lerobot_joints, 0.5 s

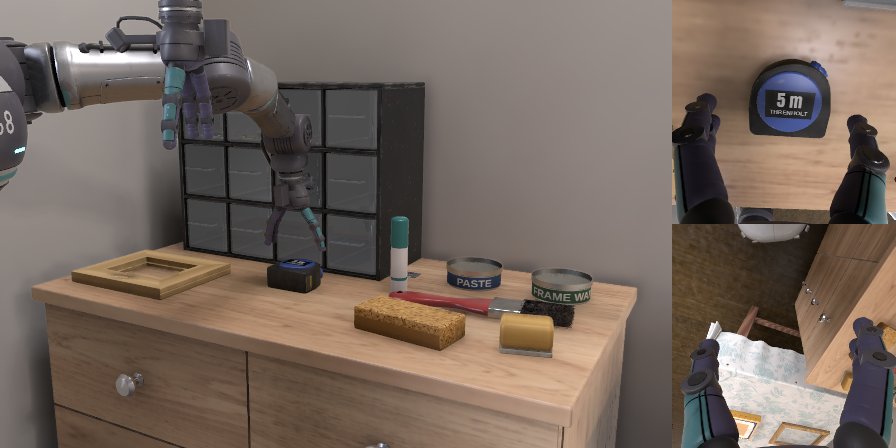R joints 147 -6 56 89 -26 -69 -28, 272 47 280, 0 0 -100, 0 100 0, 83, tips 0 -50 96, 8 49 97, -8 49 97. L joints 97 21 -58 65 68 -58 75, 306 496 71, 4 8 -100, 90 -44 0, 83, tips 0 49 96, 8 -48 97, -8 -48 97. Torso joints 448. Camera 459 -580 331, -8 97 -21, 100 8 0
{"right_j1.pos": 146.6, "right_j2.pos": -5.9, "right_j3.pos": 55.8, "right_j4.pos": 89.0, "right_j5.pos": -26.0, "right_j6.pos": -68.5, "right_j7.pos": -27.7, "right_grip.pos": 100, "right_thumb_x.pos": 0.0, "right_thumb_y.pos": -49.8, "right_thumb_z.pos": 96.1, "right_index_x.pos": 7.6, "right_index_y.pos": 49.0, "right_index_z.pos": 96.9, "right_middle_x.pos": -7.6, "right_middle_y.pos": 49.0, "right_middle_z.pos": 96.9, "left_j1.pos": 97.3, "left_j2.pos": 21.2, "left_j3.pos": -57.8, "left_j4.pos": 64.9, "left_j5.pos": 68.4, "left_j6.pos": -57.6, "left_j7.pos": 74.8, "left_grip.pos": 100, "left_thumb_x.pos": 0.0, "left_thumb_y.pos": 48.8, "left_thumb_z.pos": 96.1, "left_index_x.pos": 7.6, "left_index_y.pos": -48.0, "left_index_z.pos": 97.0, "left_middle_x.pos": -7.6, "left_middle_y.pos": -48.0, "left_middle_z.pos": 97.0, "t1.pos": 447.9}

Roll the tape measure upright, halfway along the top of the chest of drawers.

{"right_j1.pos": 146.6, "right_j2.pos": -5.9, "right_j3.pos": 55.8, "right_j4.pos": 89.0, "right_j5.pos": -26.0, "right_j6.pos": -68.5, "right_j7.pos": -27.7, "right_grip.pos": 100, "right_thumb_x.pos": 0.0, "right_thumb_y.pos": -49.8, "right_thumb_z.pos": 96.1, "right_index_x.pos": 7.6, "right_index_y.pos": 49.0, "right_index_z.pos": 96.9, "right_middle_x.pos": -7.6, "right_middle_y.pos": 49.0, "right_middle_z.pos": 96.9, "left_j1.pos": 95.5, "left_j2.pos": 21.4, "left_j3.pos": -56.5, "left_j4.pos": 64.0, "left_j5.pos": 69.0, "left_j6.pos": -56.8, "left_j7.pos": 76.7, "left_grip.pos": 100, "left_thumb_x.pos": 0.0, "left_thumb_y.pos": 48.9, "left_thumb_z.pos": 96.1, "left_index_x.pos": 7.6, "left_index_y.pos": -47.7, "left_index_z.pos": 96.6, "left_middle_x.pos": -7.6, "left_middle_y.pos": -47.7, "left_middle_z.pos": 96.6, "t1.pos": 447.9}
